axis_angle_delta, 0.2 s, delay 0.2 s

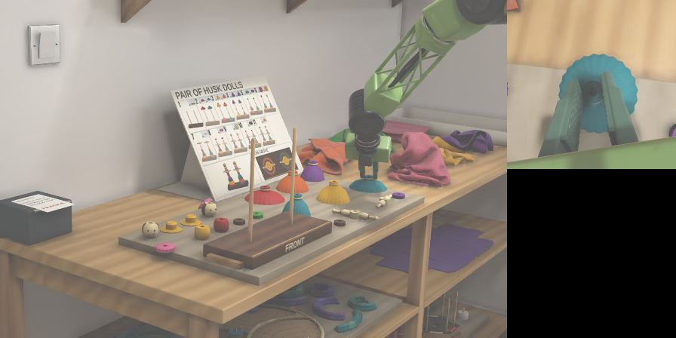R 1082 -470 847, 21 -56 -80, -94 -34 0, 23. Camera 95 1469 1389, 56 -80 -24, -81 -58 3

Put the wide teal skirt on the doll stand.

position: 0.0 0.1 0.9; gripper: 1.6
